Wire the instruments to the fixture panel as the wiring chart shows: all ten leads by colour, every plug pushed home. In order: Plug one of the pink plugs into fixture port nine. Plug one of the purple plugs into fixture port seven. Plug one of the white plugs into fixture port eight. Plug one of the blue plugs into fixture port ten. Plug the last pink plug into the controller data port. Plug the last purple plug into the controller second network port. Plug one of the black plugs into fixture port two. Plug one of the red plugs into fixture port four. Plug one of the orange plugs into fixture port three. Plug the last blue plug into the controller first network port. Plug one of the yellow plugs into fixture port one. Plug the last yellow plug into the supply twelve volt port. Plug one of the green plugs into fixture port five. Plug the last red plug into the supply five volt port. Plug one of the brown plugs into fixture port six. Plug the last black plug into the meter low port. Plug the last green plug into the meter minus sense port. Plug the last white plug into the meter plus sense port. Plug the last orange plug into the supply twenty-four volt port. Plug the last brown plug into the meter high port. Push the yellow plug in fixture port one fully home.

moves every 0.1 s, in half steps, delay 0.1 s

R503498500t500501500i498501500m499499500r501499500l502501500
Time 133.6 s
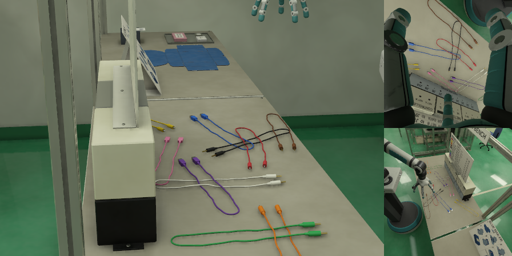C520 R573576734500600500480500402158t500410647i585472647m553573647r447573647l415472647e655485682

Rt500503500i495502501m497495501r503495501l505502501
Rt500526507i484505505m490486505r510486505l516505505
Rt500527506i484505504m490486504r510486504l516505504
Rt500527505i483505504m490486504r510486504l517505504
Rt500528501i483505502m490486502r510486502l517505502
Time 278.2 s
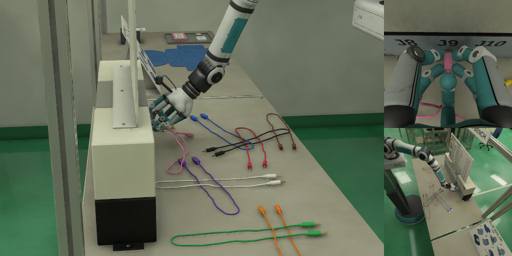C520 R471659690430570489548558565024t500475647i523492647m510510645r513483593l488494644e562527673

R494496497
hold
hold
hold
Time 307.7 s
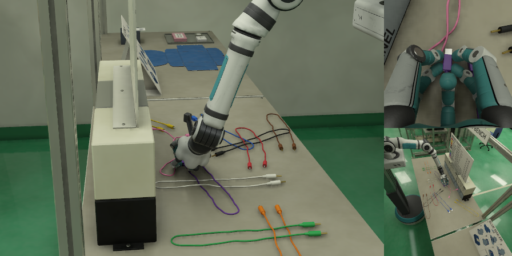C520 R495673650475565571573561469022t500475647i523492647m508508644r513483593l488492645e555540615

Rl510509493
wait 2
R503492503
R503484503
R501476501
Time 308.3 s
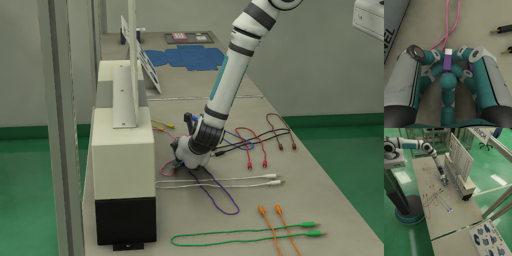C520 R495672650475565571573561469022t500475647i523492647m508509644r513483593l487493646e555539615

R499468501
R501462501
R501460501
R501468501
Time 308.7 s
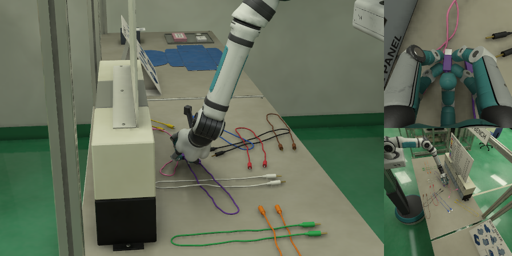C520 R495666650475565571573561469022t500475647i523492647m508509644r513483593l487493646e555533615

R500478503
hold
R503496503
hold
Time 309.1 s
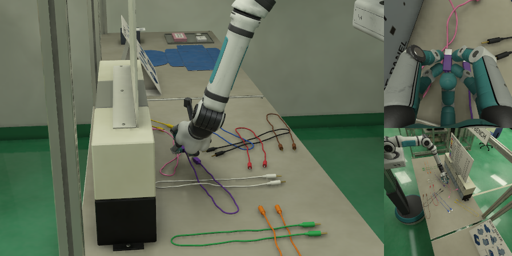C520 R495662650475565571573561469022t500475647i523492647m508509644r513483593l487493646e554528615

hold
R501488501
R501476501
R503462503499506499500
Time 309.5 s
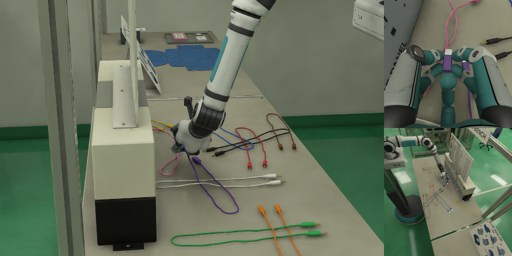C520 R495659650475565571573561469022t500475647i523492647m508509644r513483593l487493646e554526615

R509458505496512499500
R514458508492524500500
R522466509489536500500
R527480512486546501500
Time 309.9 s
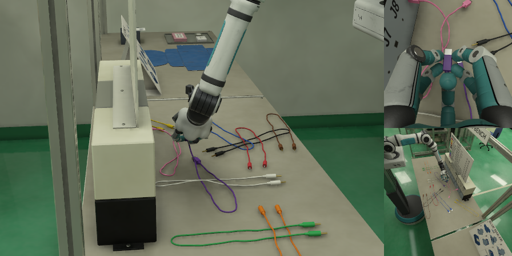C520 R498651651487569571566559454022t500475647i523492647m508509644r513483593l487493646e554518616

R530492514483554501500
R530496514482558499500
R532498516482558499500
R532498513483560501500
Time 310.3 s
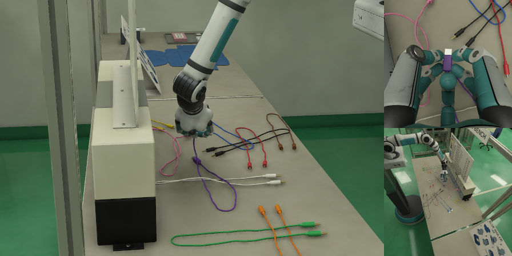C520 R505650653511577563545552427022t500475647i523492647m508509644r513483593l487493646e554517621

R530498514483560501500
R529498516483560501500
R529500516485560502500
R527500515486560501500
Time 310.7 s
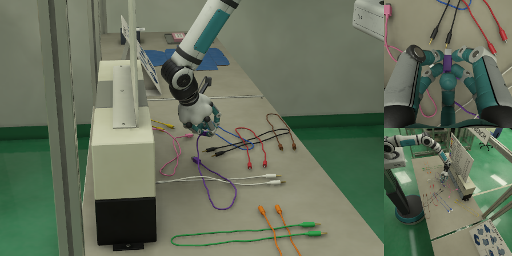C520 R512651655537584539501542409022t500475647i523492647m508509644r513483593l487494646e553517632

R525498515486558501500
R522498515487560502500
R520498513489560500500
R520500513487560499500
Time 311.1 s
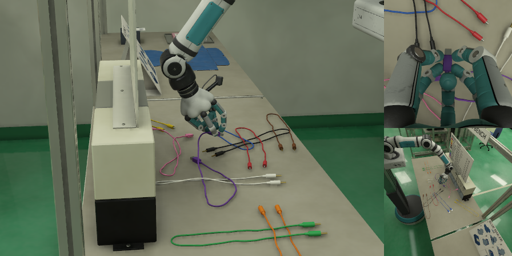C520 R516651657547587515465534413022t500475647i523492647m508509644r513483593l487494646e553518640

R519500512487560499500
R515500514489560500500
R512498511489558500500
R510498510490558499500
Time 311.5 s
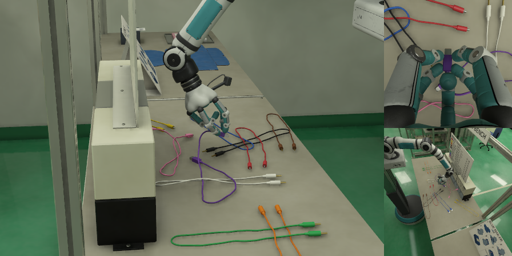C520 R520651659547587483427527438022t500475647i523492647m508509644r513483593l487494646e555519654

R507498510490560499500
R505500510490560499500
R503500508490560499500
R500500508490560499500
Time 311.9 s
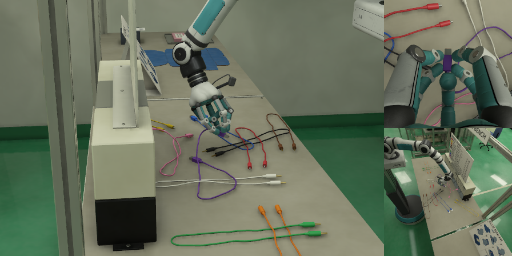C520 R520651660534584458407525474022t500475647i523492647m508509644r513483593l487494646e559518664

R497500506491560497500
R495500506490560496500
R493498505490560496500
R487498505491560497500
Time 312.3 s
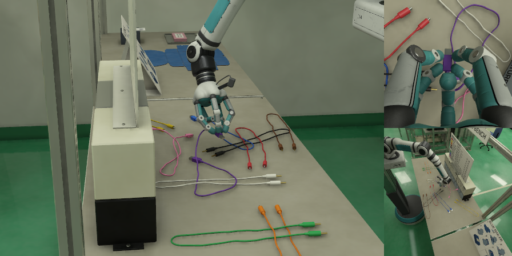C520 R518651661513580441405527516022t500475647i523492647m508509644r513483593l487494646e562517672

R486498503490560499500
R485500502489560498500
R482500502490560496500
R477500501490558496500
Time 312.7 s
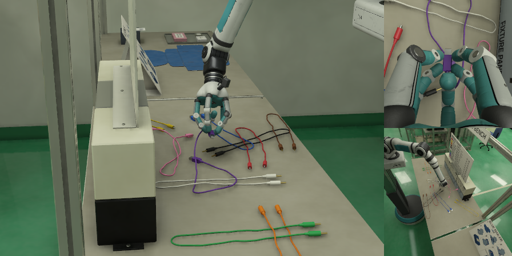C520 R513651662487575436422533554022t500475647i523492647m508509644r513483593l487494646e565515677

R476498499490558496500
R476498499490560496500
R473498500490560496500
R469500498490560496500
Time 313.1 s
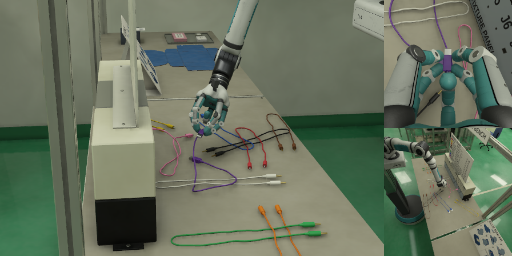C520 R506651662461572442454540579022t500475647i523492647m508509644r513483593l487494646e566513678

R467500497489560498500
R466500496489560498500
R465498497489558498500
R463498496489558498500
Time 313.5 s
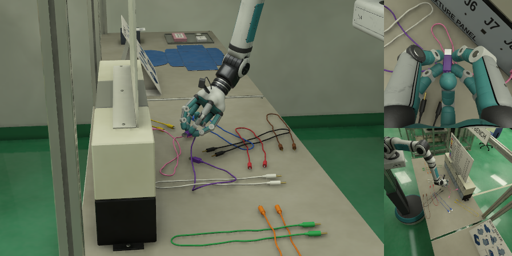C520 R498652662441569458494549587022t500475647i523492647m508509644r513483593l487494646e564512674

R462498497489560498500
R460502496489556498500
R459506494490550499500
R457514493493540499500
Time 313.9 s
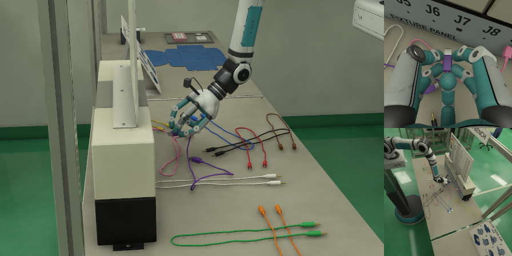C520 R489653662429568479530556577022t500475647i523492647m508509644r513483593l487494646e560512665

R459522494496528499500
R464526494497516500500
R472522495
R480514498
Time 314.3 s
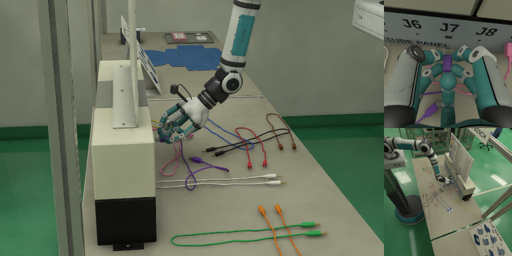C520 R480658661427568487541558571022t500475647i523492647m508509644r513483593l487494646e557519660

R489506498
R496500499
R500498500500502500500
hold
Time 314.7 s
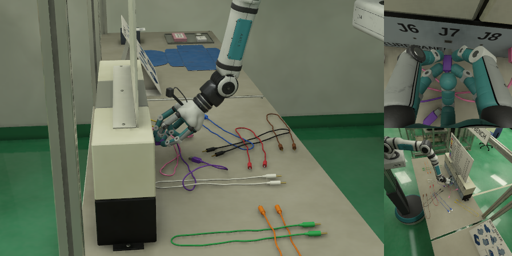C520 R479659661427568487541557571022t500475647i523492647m508509644r513483593l487494646e557521659

hold
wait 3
R503498497
hold
hold
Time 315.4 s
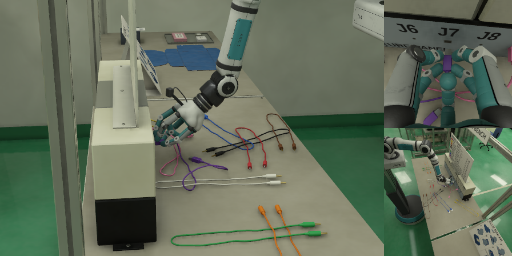C520 R479659661427568488542557571022t500475647i523492647m508509644r513483593l487494646e556520659

hold
R499498499
R496498499497502500500
R491498497494504500500
R489498498494504500500
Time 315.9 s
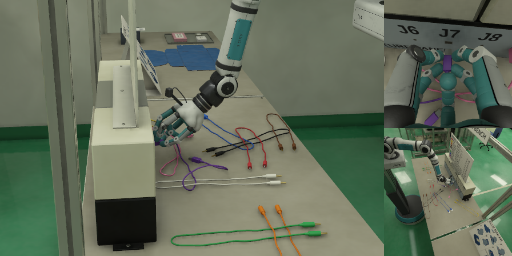C520 R478659660427568487542558569022t500475647i523492647m508509644r513483593l487494646e556521659

R489498498
R490498496499502501500
R491496497
R490496499
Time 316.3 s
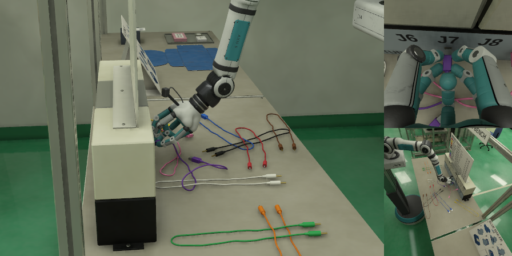C520 R475659660427567487543560567022t500475647i523492647m508509644r513483593l487494646e556522658

R492496500500500500500
R493498499
hold
hold
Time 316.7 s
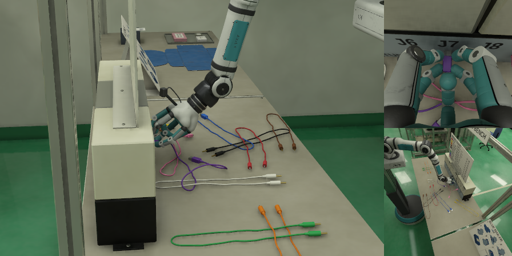C520 R474659660427567487544560567023t500475647i523492647m507510643r513483593l486495646e556522657

R494498500499500507500
R494498500498500514500
R494498500496500519500
R494498500498500520500
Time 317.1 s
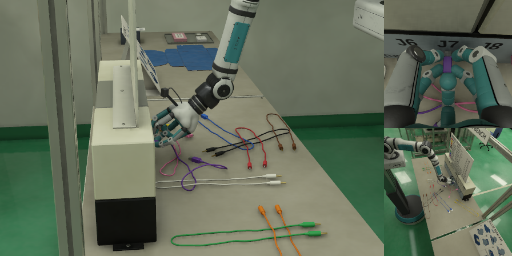C520 R474659660424564487541562566023t500475647i523492647m507510644r513483593l486496645e556524658

hold
hold
hold
hold
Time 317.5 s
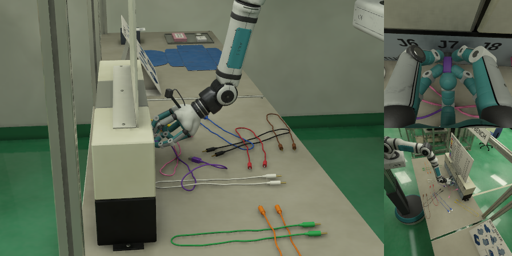C520 R474659660419558486536566566023t500475647i523492647m506511644r513483593l486495646e556527659

R496498502489500515500
R496500502480500525500
R500500503477502519500
R499498501481500512500
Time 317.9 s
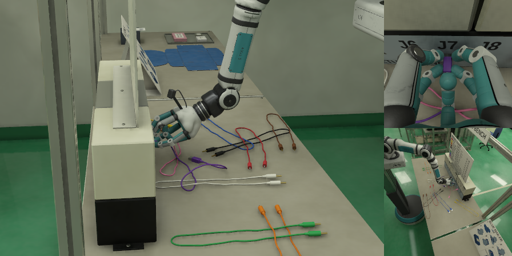C520 R473659660415549482530574561023t500475647i523492647m507510644r513483593l486495646e557532661

R500498500493500510500
R500498500509502508500
R499496499519502504500
R497494497523500499500
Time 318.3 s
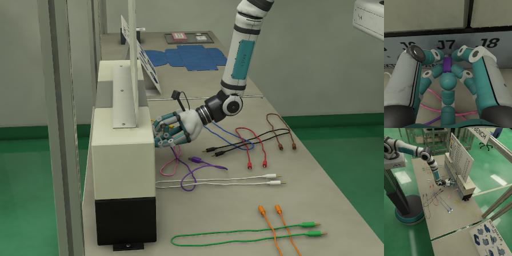C520 R473660660412543481525577558023t500475647i523492647m507510643r513483593l486495646e557535661

R497494497522500494500
R497494497522500491500
R497492497522500491500
R497492497519502491500
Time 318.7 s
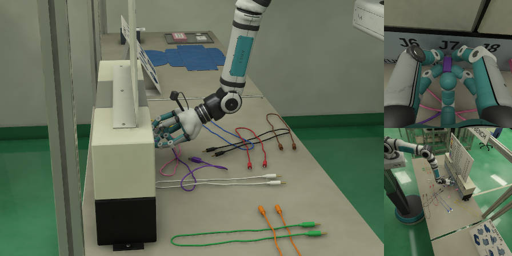C520 R473659659414550489529565570023t500475647i523492647m506510643r513483593l486494646e556530658

R499494499505502494500
R499496501491500497500
R499498504483500503500
R499498504479500508500
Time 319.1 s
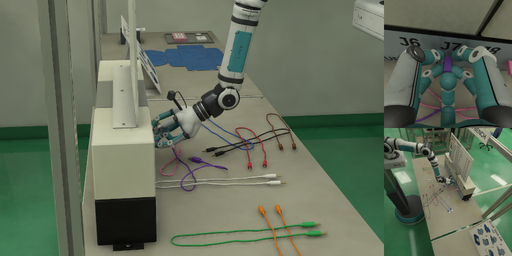C520 R473659659416553489532564570023t500475647i523492647m506511644r513483593l486494645e556529658

R500498503486500506500
R500498500494500503500
hold
hold
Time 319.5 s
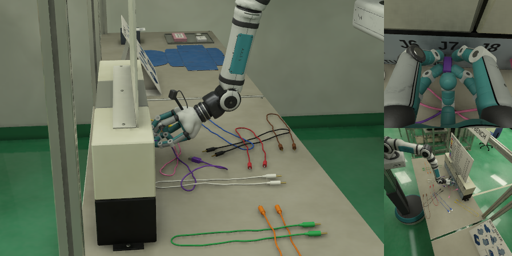C520 R473659659415550485530570565023t500475647i523492647m507510643r513483593l486495645e557531660

Rm503504500l495499500
Rm504506500l493498500
Rm504506500l493498500
R501498501m504506500l493498500
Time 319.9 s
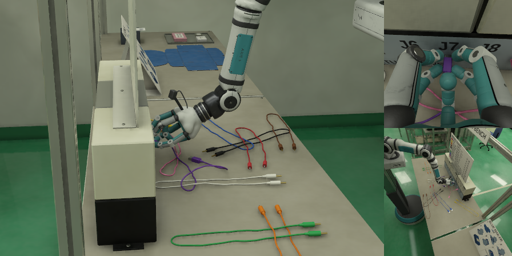C520 R473659659414550485530570565026t500475647i523492647m509514643r513483593l482493645e557531659

Rm503504502l498500501
Rm502501503l501501501
Rm500499502
Rm499498502
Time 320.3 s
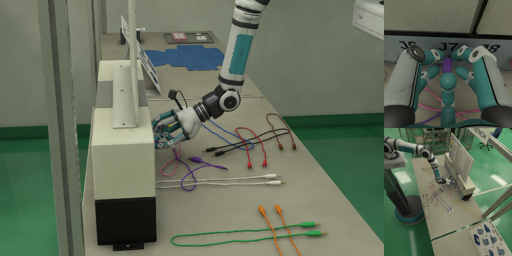C520 R473659659414550485529570565030t500475647i523492647m513518645r513483593l478493646e557531660

Rm499499501
hold
hold
R506498500501502496500
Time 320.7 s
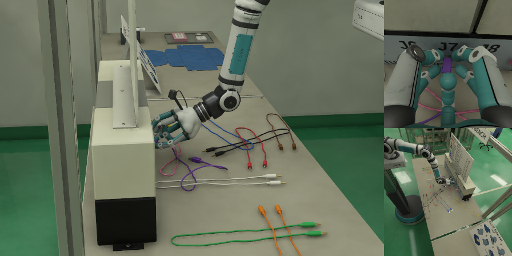C520 R473659659414550485529570565028t500475647i523492647m512517647r513483593l480493646e557531660

R508498500501502490500
R511498500502504483500
R514500499503506479500
R514500499504506481500
